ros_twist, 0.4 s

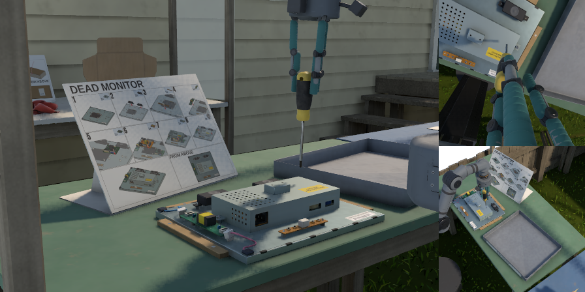R 539 -44 263, 4 3 -100, 94 -35 2, 37. Base. Camera -252 756 362, 79 -57 -20, -59 -81 0

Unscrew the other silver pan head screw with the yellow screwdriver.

twist: {linear: {x: -0.008, y: 0.145, z: 0.007}, angular: {x: 0.14, y: -0.07, z: -2.16}}
gripper: {position: 0.028}
cmd_vel: {linear: {x: 0.000, y: 0.000}, angular: {z: 0.000}}
